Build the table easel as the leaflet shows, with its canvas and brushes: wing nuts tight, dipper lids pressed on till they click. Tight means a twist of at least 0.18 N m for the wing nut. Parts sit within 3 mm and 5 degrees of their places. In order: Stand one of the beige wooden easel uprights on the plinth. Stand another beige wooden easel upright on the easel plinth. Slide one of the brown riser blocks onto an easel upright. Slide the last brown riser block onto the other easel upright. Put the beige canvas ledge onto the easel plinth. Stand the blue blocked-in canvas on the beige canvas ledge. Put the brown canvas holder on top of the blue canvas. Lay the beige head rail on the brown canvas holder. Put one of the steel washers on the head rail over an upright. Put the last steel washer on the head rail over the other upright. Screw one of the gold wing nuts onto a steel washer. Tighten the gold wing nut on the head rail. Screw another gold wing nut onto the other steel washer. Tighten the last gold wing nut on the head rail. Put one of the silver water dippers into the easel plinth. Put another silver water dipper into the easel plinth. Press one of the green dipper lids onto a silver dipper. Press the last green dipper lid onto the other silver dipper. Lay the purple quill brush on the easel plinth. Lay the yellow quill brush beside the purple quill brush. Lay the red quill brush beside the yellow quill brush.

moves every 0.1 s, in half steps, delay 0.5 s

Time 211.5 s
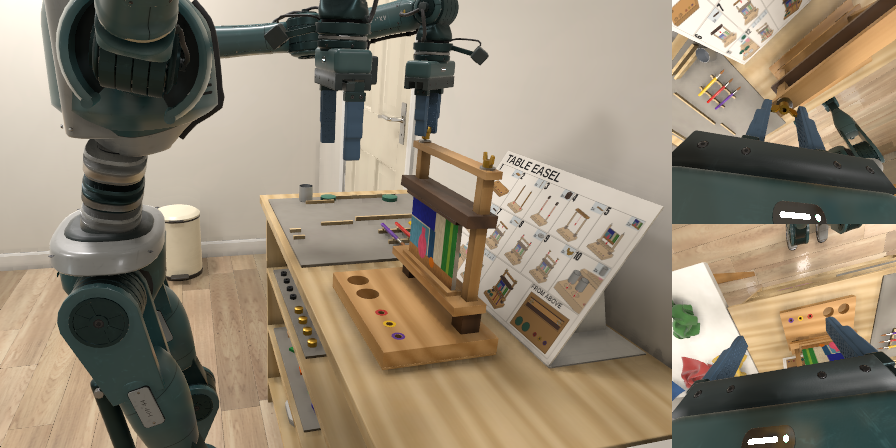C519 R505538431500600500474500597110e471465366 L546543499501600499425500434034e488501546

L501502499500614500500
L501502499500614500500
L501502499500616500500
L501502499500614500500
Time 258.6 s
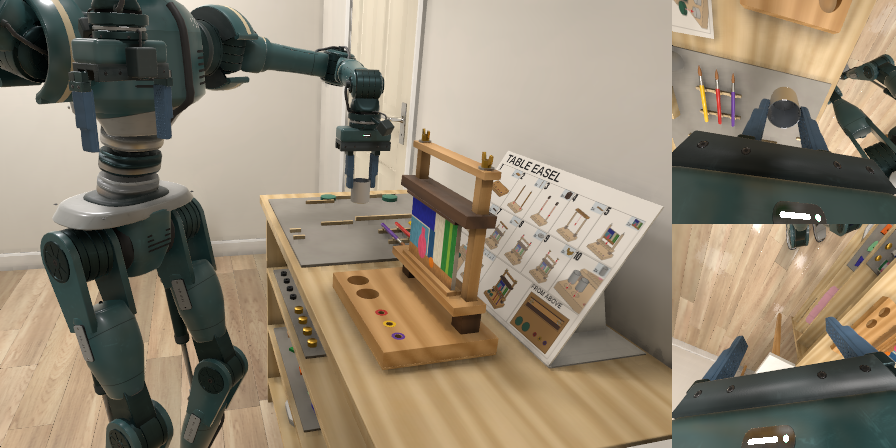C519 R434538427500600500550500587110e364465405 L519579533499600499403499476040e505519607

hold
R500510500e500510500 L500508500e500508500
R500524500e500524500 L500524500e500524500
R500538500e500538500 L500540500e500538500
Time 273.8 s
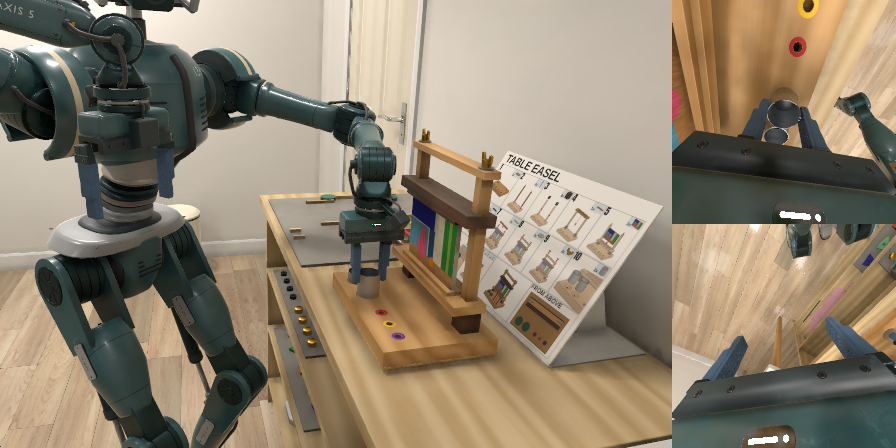C519 R435560427500600500550500587110e364487406 L521609476500600500403500474040e514548551

L500512500
L500512500
L500510500
L501510501
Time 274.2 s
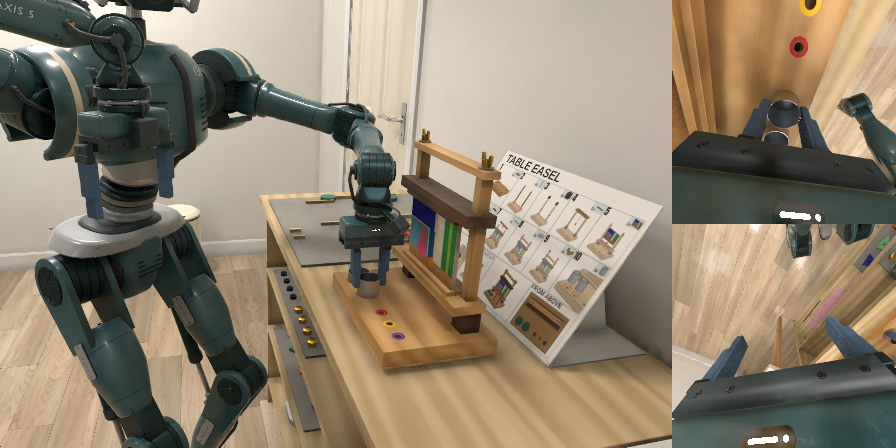C519 R435560427500600500550500587110e364487406 L521611476500600500403500474040e514549551

L501508501
hold
hold
L500500500
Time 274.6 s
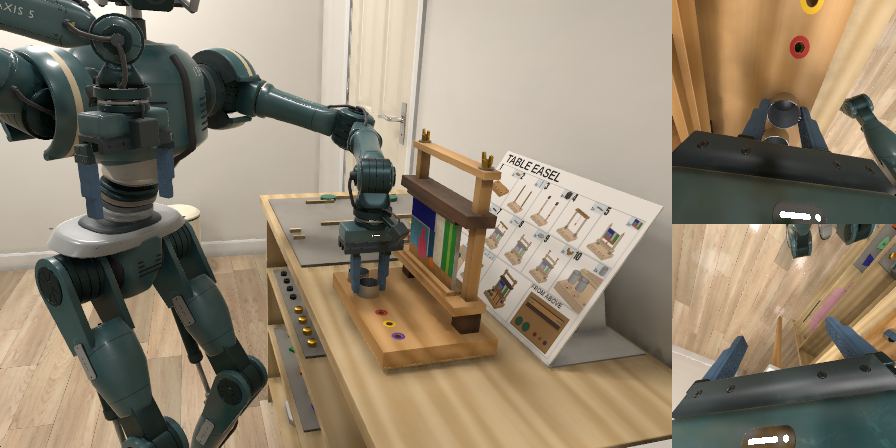C519 R435560427500600500550500587110e364487406 L521614476500600500403500474040e514550550

hold
hold
hold
L500500500500500500523
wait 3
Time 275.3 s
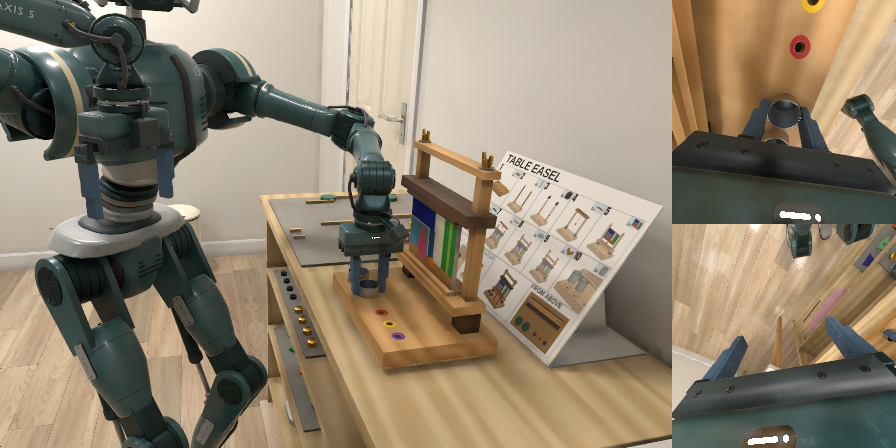C519 R435560427500600500550500587110e364487406 L521614476500600500403500474040e514550550

hold
hold
L500492500
L500472500
L500448503
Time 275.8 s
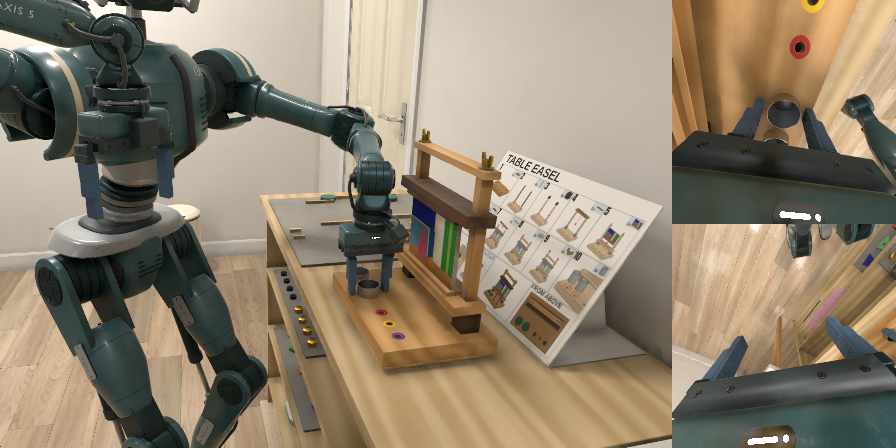C519 R435560427500600500550500587110e364487406 L521614476500600500403500474063e514550550

L496430513
L490424529
L481430552
L475444572
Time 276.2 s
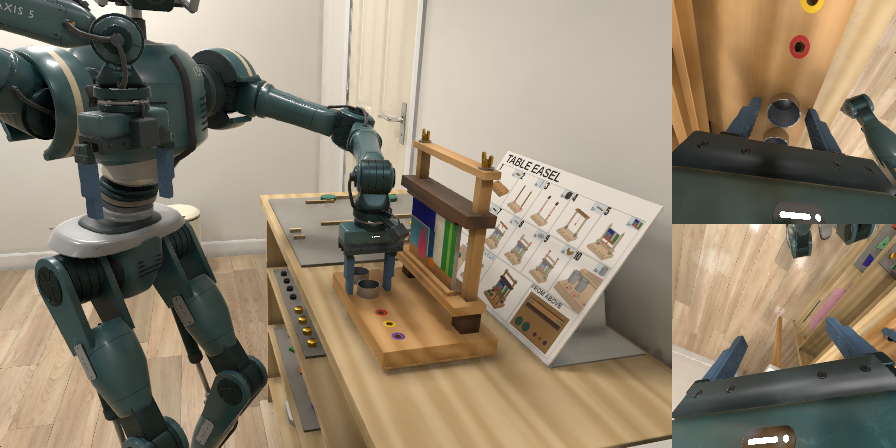C519 R435560427500600500550500587110e364487406 L521612476500600500403500474063e514549551

L473460587
L481476596
L496490603
L513502609
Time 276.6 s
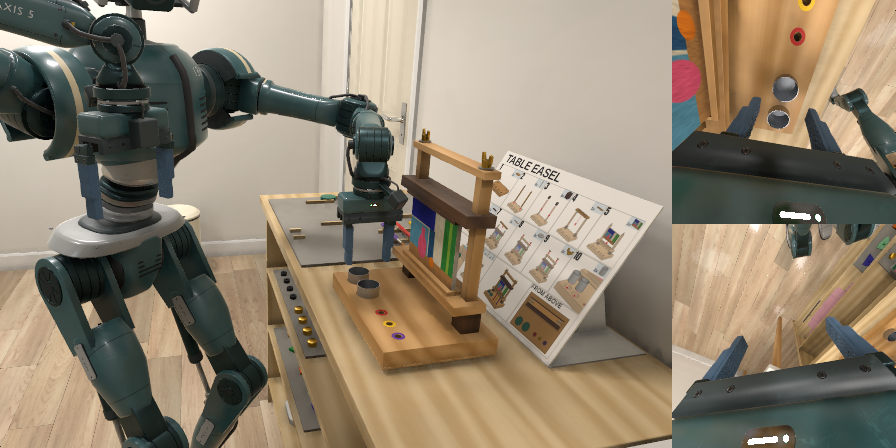C519 R435560427500600500550500587110e364487406 L519596482501600500403500474063e517542558

L527512609
L537516605
L545518601
L549520597
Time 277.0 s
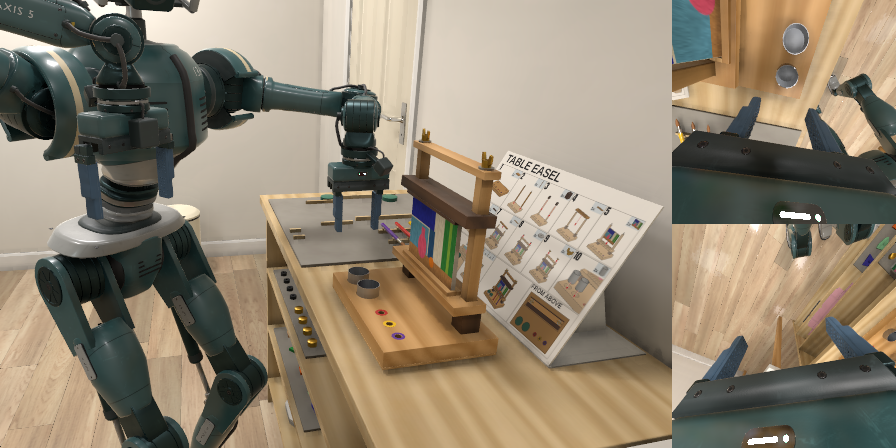C519 R434560427500600500550500587110e364487405 L515590502501600499403501474063e516540578

L553524596
L555524594
L556524596
L556524593
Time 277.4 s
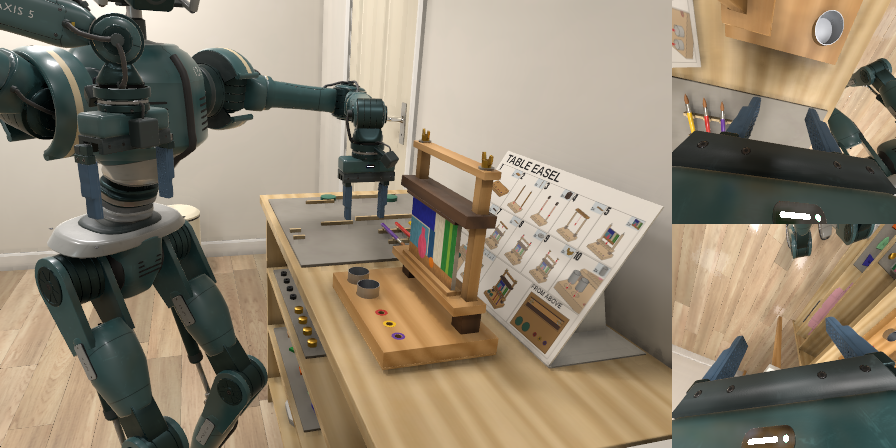C519 R435560427500600500550500587110e364487406 L523593525500600499403500474063e510540599

L555526594
L550524596
L549522600
L545520601
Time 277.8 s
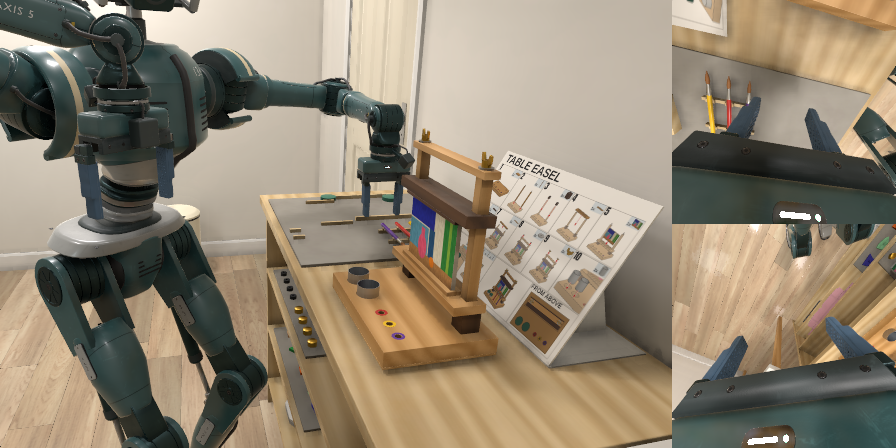C519 R435560427500600500550500587110e364487406 L536599548500600500403500474063e501539613

L539518604
L532516605
L528514607
L522512609
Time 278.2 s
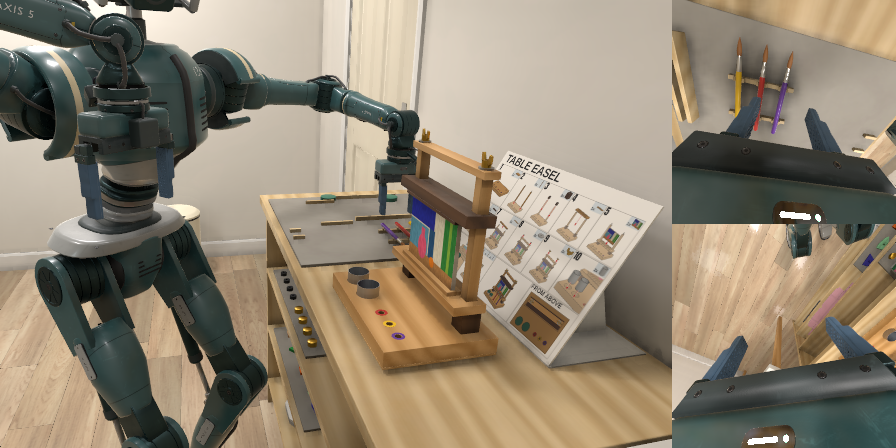C519 R435560427500600500550500587110e364487406 L546603566500600500403500474063e495538621

L515510611
L508508612
L499504612
L492502610
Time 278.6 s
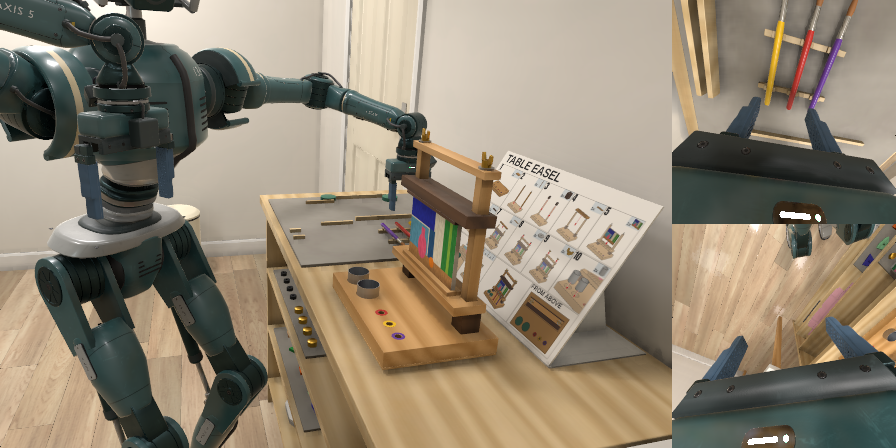C519 R435560427500600500550500587110e364487406 L553607589500600499403500474063e489536626

L488500611
L485500611
L485500611
L485502609
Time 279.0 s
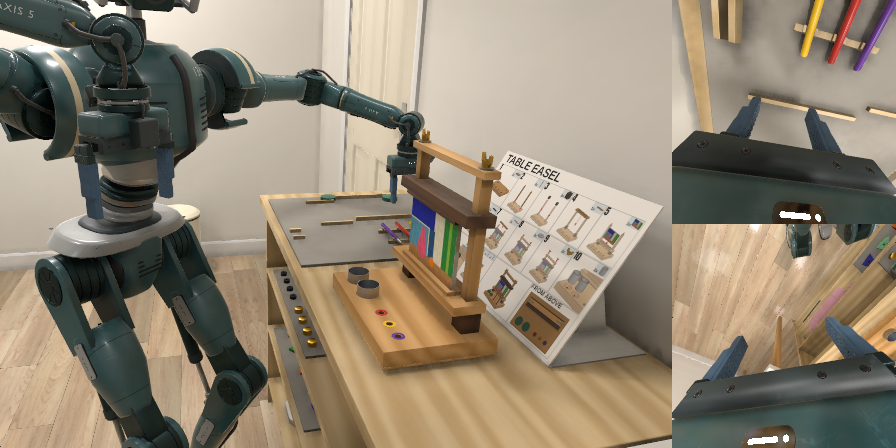C519 R435560427500600500550500587110e364487406 L555609613500600499403500474063e484534630

L487506602
L488512586
L493516554
L497516525
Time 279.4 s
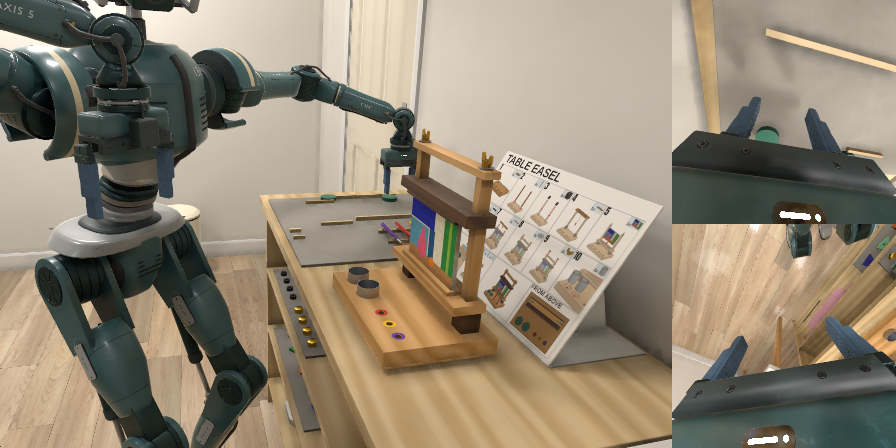C519 R435560427500600500550500587110e364487406 L552609637501600499403500474063e480532633

L498510510
hold
hold
L503512497
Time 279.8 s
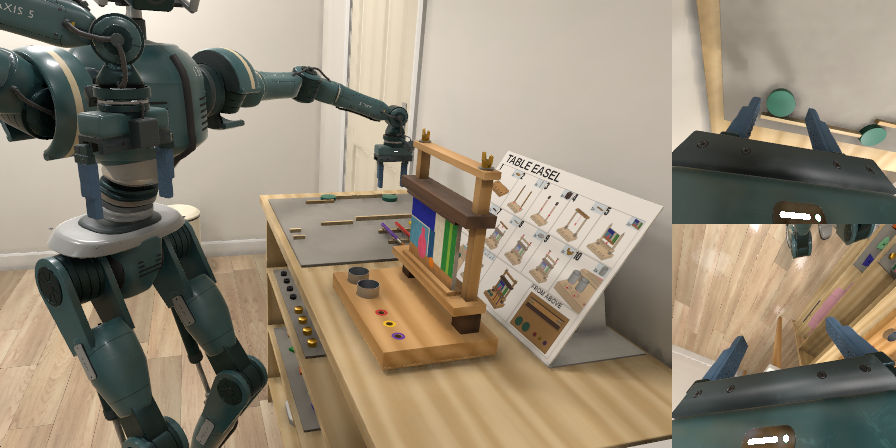C519 R435560427500600500550500587110e364487406 L550612655501600499403500474063e482533632

L503526497
L501534496501500499500
L499534499
L499528499
